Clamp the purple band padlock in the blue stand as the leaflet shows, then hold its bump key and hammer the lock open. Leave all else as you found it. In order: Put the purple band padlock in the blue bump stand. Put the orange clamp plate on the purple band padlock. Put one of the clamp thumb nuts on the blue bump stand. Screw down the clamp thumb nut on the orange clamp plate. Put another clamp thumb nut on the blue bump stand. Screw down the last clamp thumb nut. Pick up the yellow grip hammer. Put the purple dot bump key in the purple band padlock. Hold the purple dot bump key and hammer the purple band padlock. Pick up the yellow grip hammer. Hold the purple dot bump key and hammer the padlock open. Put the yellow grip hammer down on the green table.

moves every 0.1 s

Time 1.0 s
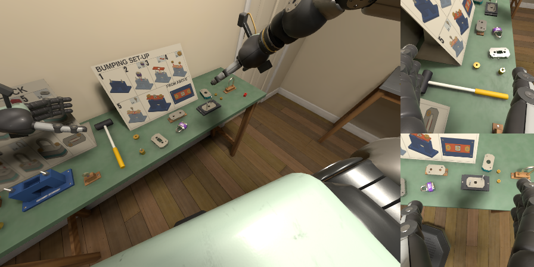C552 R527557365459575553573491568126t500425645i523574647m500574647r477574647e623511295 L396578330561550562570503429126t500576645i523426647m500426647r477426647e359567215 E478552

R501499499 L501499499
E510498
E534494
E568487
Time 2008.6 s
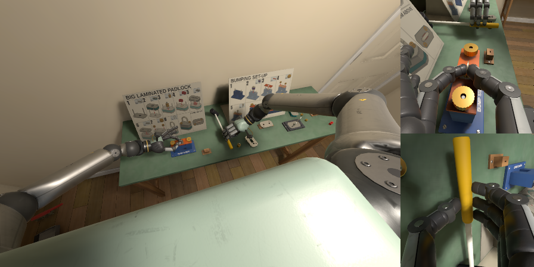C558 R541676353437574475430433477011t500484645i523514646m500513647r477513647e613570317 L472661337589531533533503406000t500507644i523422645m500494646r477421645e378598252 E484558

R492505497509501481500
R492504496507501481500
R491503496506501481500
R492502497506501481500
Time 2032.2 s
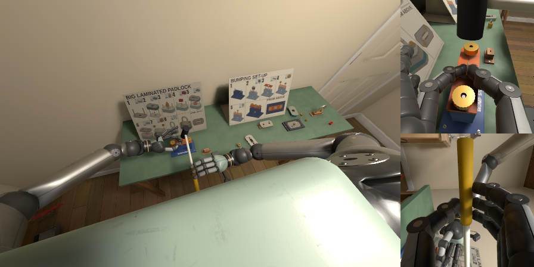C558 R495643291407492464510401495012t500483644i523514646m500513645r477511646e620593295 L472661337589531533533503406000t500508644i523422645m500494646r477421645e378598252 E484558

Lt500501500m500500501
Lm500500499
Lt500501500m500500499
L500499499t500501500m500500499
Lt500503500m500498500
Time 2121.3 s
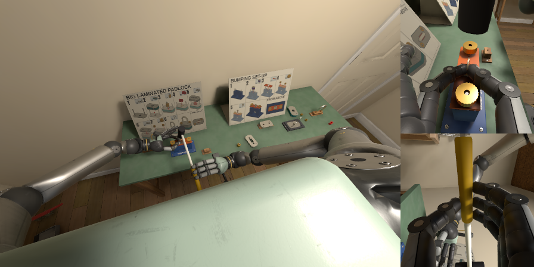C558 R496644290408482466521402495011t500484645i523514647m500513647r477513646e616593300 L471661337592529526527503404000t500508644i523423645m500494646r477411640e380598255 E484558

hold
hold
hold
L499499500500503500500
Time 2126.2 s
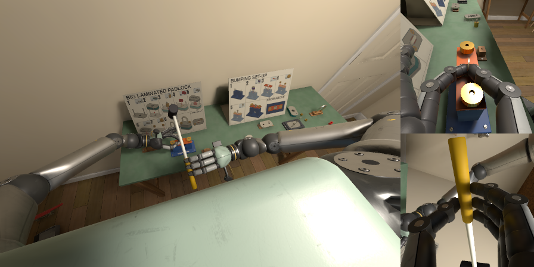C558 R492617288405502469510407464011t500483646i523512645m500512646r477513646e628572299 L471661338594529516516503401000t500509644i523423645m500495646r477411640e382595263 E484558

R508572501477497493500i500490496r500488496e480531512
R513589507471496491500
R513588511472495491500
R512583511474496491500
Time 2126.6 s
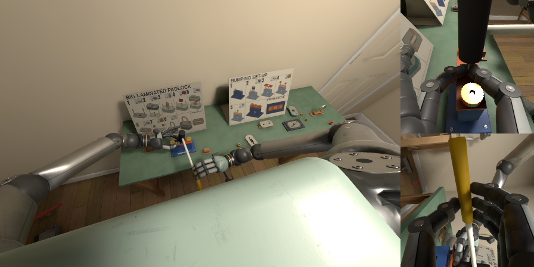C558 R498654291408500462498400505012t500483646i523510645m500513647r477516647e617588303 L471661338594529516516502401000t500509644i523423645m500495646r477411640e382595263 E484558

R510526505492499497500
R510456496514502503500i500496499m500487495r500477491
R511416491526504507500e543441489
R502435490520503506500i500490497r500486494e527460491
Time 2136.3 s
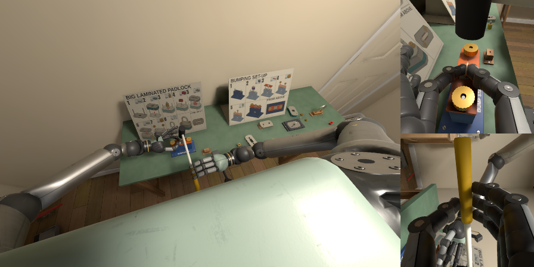C558 R495643290407501464502400492011t500483645i523513646m500513647r477512646e619585303 L472661337590530533533503406000t500507644i523422645m500494646r477423645e379599251 E484558

hold
Lt500484492m500525486
Lt500495498m500509496
Lt500501500m500500501
Lm500499500
Lt500500499
Lt500500499m500499499
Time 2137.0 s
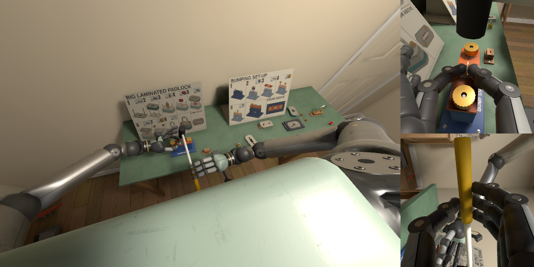C558 R495643290407501464502400492011t500483645i523513646m500513647r477512646e619585303 L472661337589530533534503406000t500509645i523422645m500492647r477423645e379599251 E484558

Lt500502499m500497499
Lt500506500i500492496m500494500r500492496
Lt500507500i500486493r500486492
Lt500505500i500486492r500486492
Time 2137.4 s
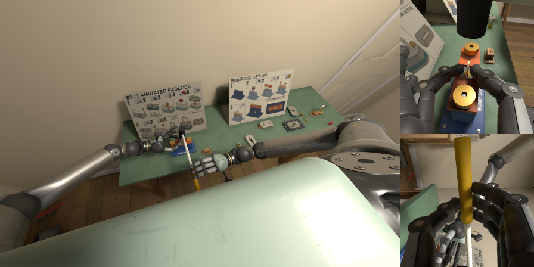C558 R495643290407501464502400492011t500483645i523513646m500513647r477512646e619585303 L472661337589530533534503406009t500514645i523415641m500487646r477416642e379599251 E484558

Lt500502500i500487491r500487492
Li500489491r500490493
Ri500488496r500489495 Li500491493r500491494
Lr500493495
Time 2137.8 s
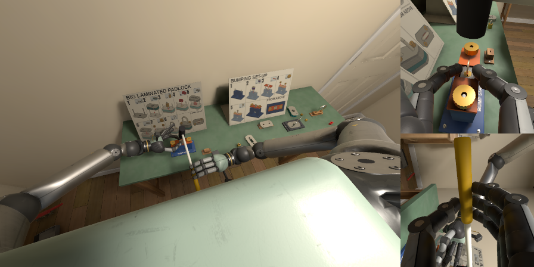C558 R495643290407501464502400492011t500483645i523514646m500513647r477512646e619585303 L472661337589530533534503406012t500516645i523400631m500486646r477402633e379599251 E484558

hold
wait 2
Lr500498498
L501499499r500498498
hold
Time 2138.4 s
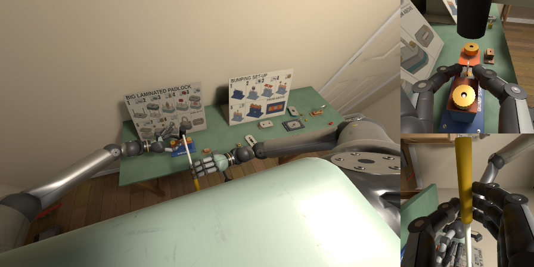C558 R495643290407501464502400492011t500483645i523514647m500513647r477512646e619585303 L472661337589530533534503406012t500516645i523398629m500486646r477399631e379599251 E484558

hold
hold
L499500498
L498501497500500499500
hold
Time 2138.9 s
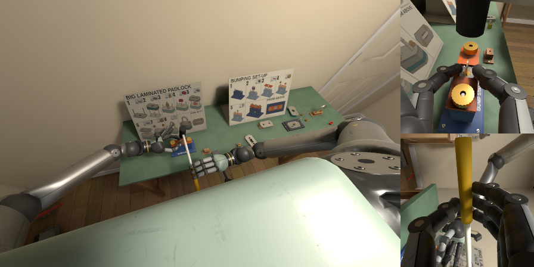C558 R495643290407501464502400492011t500483645i523514647m500513647r477512646e619585303 L472661337590530533534503406012t500516645i523398629m500486646r477399631e379600251 E484558

hold
hold
L500499499501500500500
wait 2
Lt500497500m500503500r500498498
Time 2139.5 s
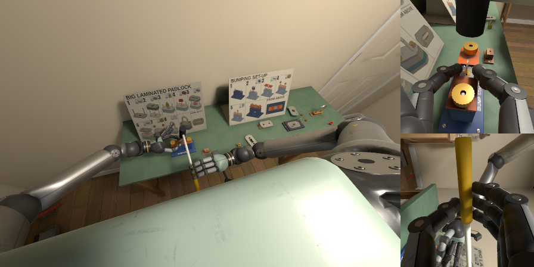C558 R495643290407501464502400492011t500483645i523514647m500513647r477512646e619585303 L472661337590529533534503406012t500516645i523398629m500486646r477399631e379600251 E484558

Lt500496500m500504500
Lt500496500m500505500
Lt500496500m500505500
Lt500496500m500505500
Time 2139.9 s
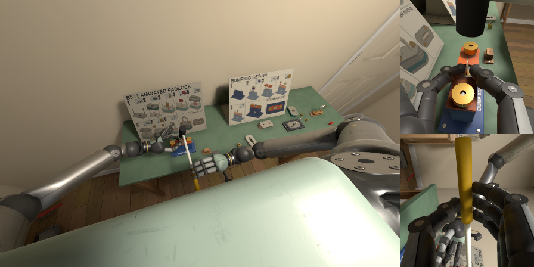C558 R495643290407501464502400492011t500483645i523514647m500513647r477512646e619585303 L472661337590529533534503406003t500511645i523398629m500491647r477400631e379600251 E484558

Lt500496500m500505500
L500499499t500496500m500500499
Lt500498500m500502499
Lt500495497i500502501m500511495r500499499
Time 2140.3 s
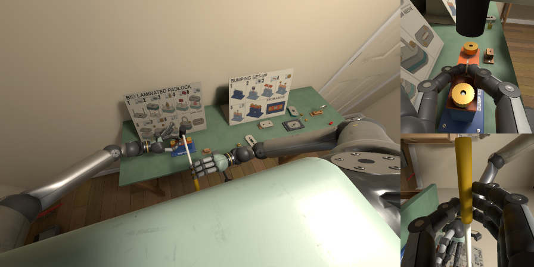C558 R495643290407501464502400492011t500483645i523514647m500513647r477512646e619585303 L472661337590529533534503406000t500509645i523398630m500492647r477400631e379600251 E484558

Lt500490494i500505505m500521490r500502501
Lt500485492i500506505m500526486r500505504
Li500506505r500506505
Li500506505m500523487r500505503
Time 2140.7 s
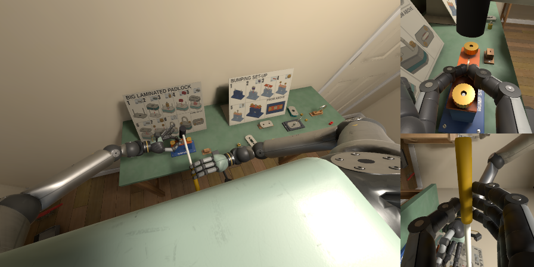C558 R495643290407501464502400492011t500483645i523514647m500513647r477512646e619585303 L472661337590529533534503406000t500508644i523404635m500494646r477407638e379600251 E484558

Li500507505r500503502
Ri500487495m500488496r500490496 Li500507505r500502502
Lr500506503
Li500505503r500503502
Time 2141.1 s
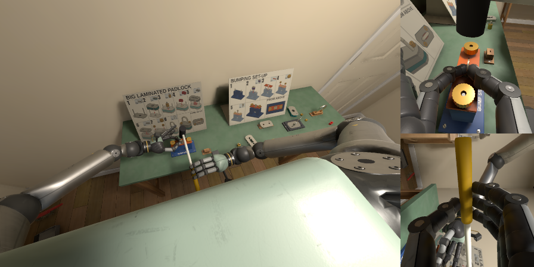C558 R495643290407501464502400492011t500483645i523514647m500513647r477512646e619585303 L472661337590529533534503406000t500508644i523411640m500494646r477414642e379600251 E484558

hold
hold
L499500498i500503502r500496497
L499501498
hold
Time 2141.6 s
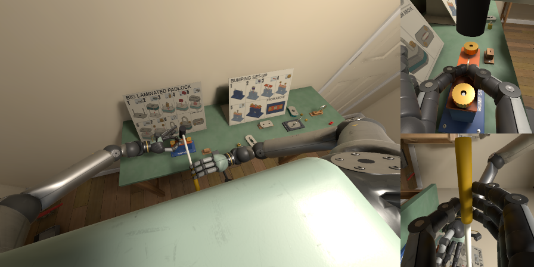C558 R495643290407501464502400492011t500483645i523514647m500513647r477512646e619585303 L471661337590529533534504406000t500508644i523416643m500494646r477416643e379600251 E484558

Li500500499
L500500499
L500499499i500500499
Li500504502
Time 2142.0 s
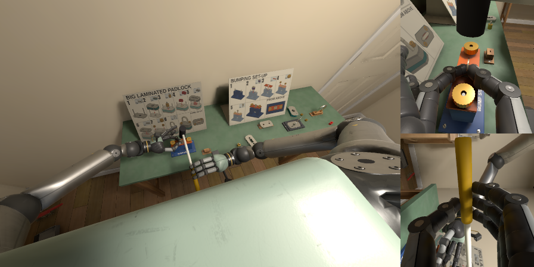C558 R495643290407501464502400492011t500483645i523514647m500513647r477512646e619585303 L472661337590529533534503406000t500508644i523417642m500494646r477416643e379600251 E484558

Li500506503
hold
hold
R510499501
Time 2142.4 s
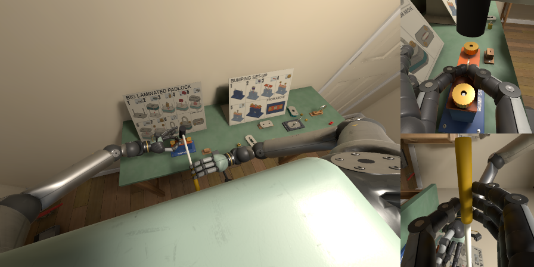C558 R496643290407501464502400493011t500483645i523514647m500513647r477512646e619585303 L472661337590529533534503406000t500508644i523422645m500494646r477416643e379600251 E484558

R520499504
R529499506 L500499498
R533499508 Le499498502
R538501512501499499500
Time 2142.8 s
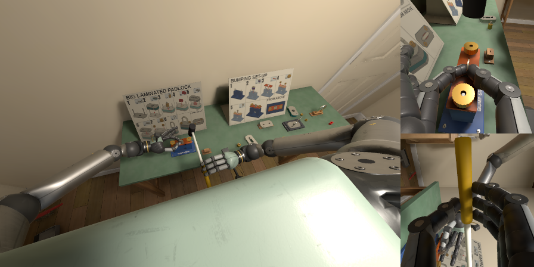C558 R509643294407501464502400492011t500483645i523514647m500513647r477512646e625579299 L471661337590529533534503406000t500508644i523422645m500494646r477416643e379599251 E484558

R541504515501499498500
R542507519500499498500
R542508522500499497500
R541509523500498497500
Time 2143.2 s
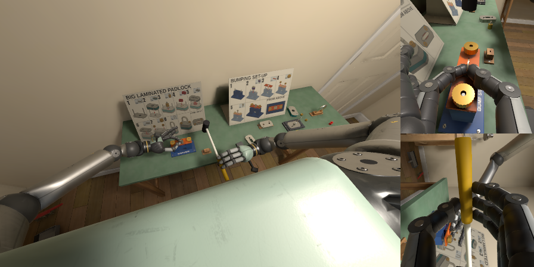C558 R527646303407505463497400493011t500483645i523514647m500513647r477512646e629572296 L471661337590529533534503406000t500508644i523422645m500494646r477416643e379599251 E484558

R540510523500498497500
R541510524500499496500
R541510524500499496500
R538510527500499496500
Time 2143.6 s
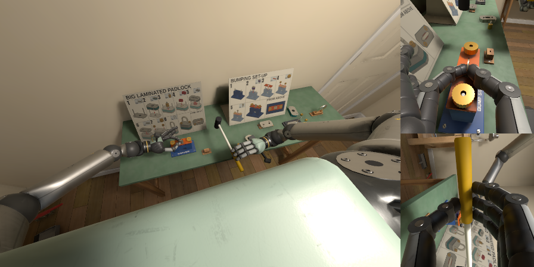C558 R546651314408510461492401494011t500483645i523514647m500513647r477512646e629569297 L471661337590529533534503406000t500508644i523422645m500494646r477416643e379599251 E484558

R531510530499499497500
R517510538498500497500
R502511545496502497500
R493510547495503498500
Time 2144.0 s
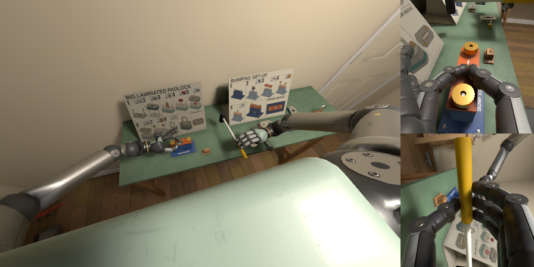C558 R552656332408512462487401499011t500483645i523514647m500513647r477512646e623573305 L471661337590529533534503406000t500508644i523422645m500494646r477416643e379599251 E484558

R491510546495503498500
R491510546495503498500
R490511544496503497500
R490515530500502491500
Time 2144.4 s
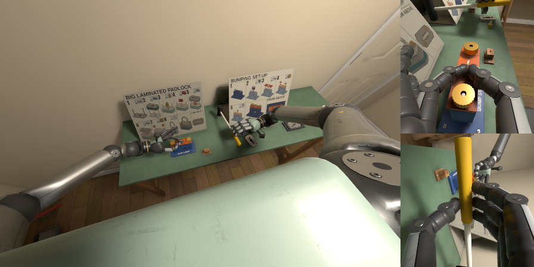C558 R549661351407514465483402507011t500483645i523514647m500513647r477512646e609582315 L471661336590529533534503406000t500508644i523422645m500494646r477416643e379599251 E484558

R490519517505500485500
R491517504508499483500
R492513498510499482500
R493511496512499482500e513475502
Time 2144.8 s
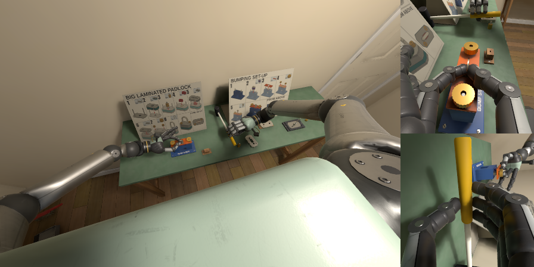C558 R545669354415541467458409496011t500483645i523514646m500513647r477512646e608577318 L472661336590529533534503406000t500508644i523422645m500494646r477416643e379599251 E484558

R493510496512498483500
R492509496511499483500
R492508496511500482500
R492506496511500482500
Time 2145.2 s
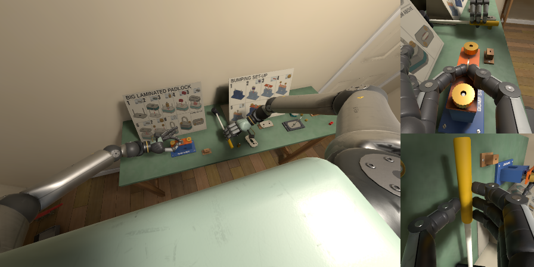C558 R542674353429566474437425482011t500483645i523513646m500513647r477512647e613568318 L472661336590529533534503406000t500508644i523422645m500494646r477416643e379599251 E484558

R492505496510500482500
R492505496509500481500
R492505497508500481500
R491504497507501481500
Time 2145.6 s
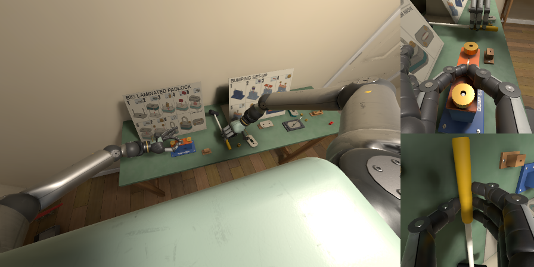C558 R540677352451585484419448474011t500483645i523513646m500513647r477513647e613564319 L472661337590529533534503406000t500508644i523422645m500494646r477416643e379599251 E484558

R491503497506501481500
R492503497506501481500e478494519
R492502497505501481500
R493502497504501482500
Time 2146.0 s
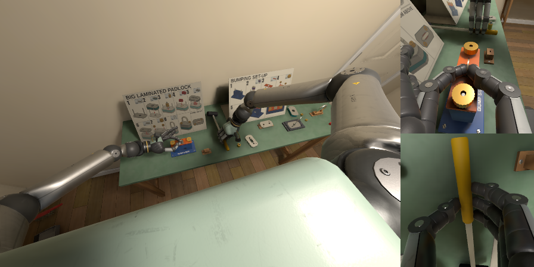C558 R537679352476597491407475472011t500483645i523513646m500513647r477513647e605561326 L472661337590529533534503406000t500508644i523422645m500494646r477416643e379599251 E484558

R494501497504501483500
R495501497503501485500
R495500497502500487500
R496500498502500489500
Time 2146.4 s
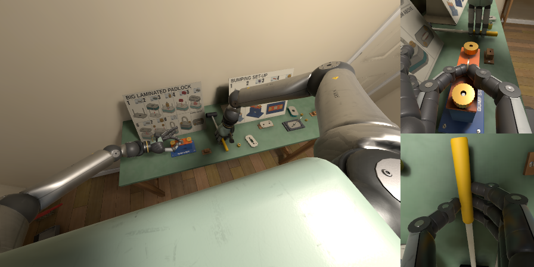C558 R536680351497600495404496472011t500484645i523513646m500513647r477513647e594561332 L472661337590529533534503406000t500508644i523422645m500494646r477416643e379599251 E484558

R497500498502501490500
R498500498501501492500t500524488i500489495m500487494r500487494
R498499499501500494500
hold
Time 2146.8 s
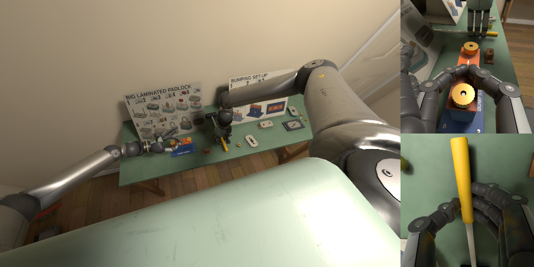C558 R535680351508600497404507473011t500484645i523513646m500513647r477514647e585562336 L472661336590529533534503406000t500508644i523422645m500494646r477416643e379599251 E484558

R500499499500500499500
hold
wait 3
R500500498
hold
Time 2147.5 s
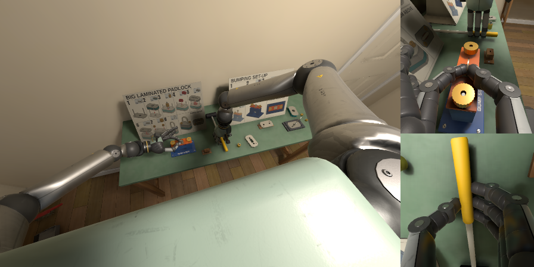C558 R535680351508600497404507473011t500484645i523513646m500513647r477514647e584562336 L472661336590529533534503406000t500508644i523422645m500494646r477416643e379599251 E484558

hold
R500499498
hold
Lt500485492m500522488
R500501500501502500500
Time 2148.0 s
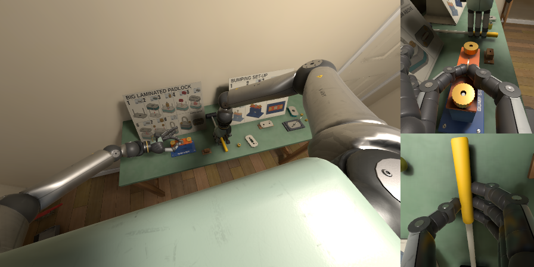C558 R535680351508600497404507473011t500484645i523513646m500513647r477514647e584562336 L472661336590529533534503406000t500508644i523422645m500494646r477416643e379599251 E484558

R500503500502503499500
R500503500502503499500
R500502500502503500500
hold
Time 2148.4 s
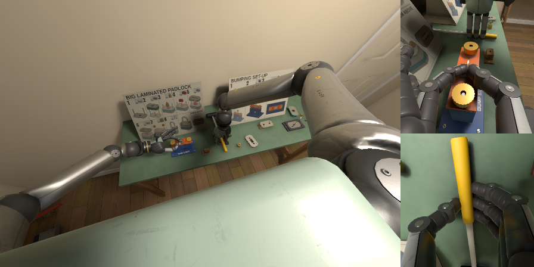C558 R535682351509600500403509477011t500484645i523513646m500513647r477514647e584563336 L472661336590529533534503406000t500508644i523422645m500494646r477416643e379599251 E484558

R500500499
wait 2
Rt500518492i500492497m500490496r500490496
Rt500506498i500497499m500496499r500496499
Rt500499500i500501500m500501500r500501500
hold
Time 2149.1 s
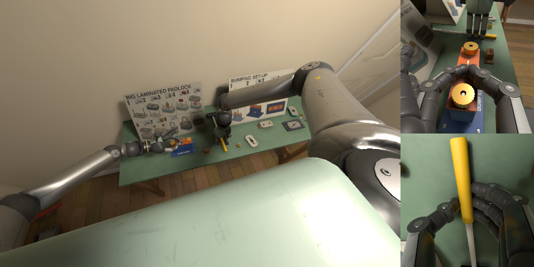C558 R535682351509600500403509478014t500482645i523514646m500514647r477515647e584563336 L472661337590529533534503406000t500508644i523422645m500494646r477416643e379599251 E484558

Ri500501500m500501500r500501500
Rt500500499i500501500m500501500r500501500
Rt500498500i500503500m500503500r500503500
Rt500494500i500507500m500509500r500508500
R500500499500500499500t500491499i500508500m500512499r500511499
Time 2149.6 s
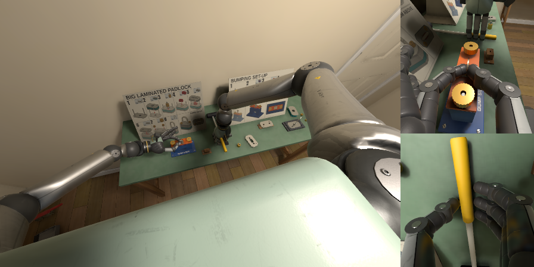C558 R535682351509600500403509478022t500478645i523519646m500519647r477519646e584563336 L472661337590529533534503406000t500508644i523422645m500494646r477416643e379599251 E484558

Rt500494500m500512499r500511500
R500500498m500509499r500509500
Rm500506500r500506501
hold
Rm500499501
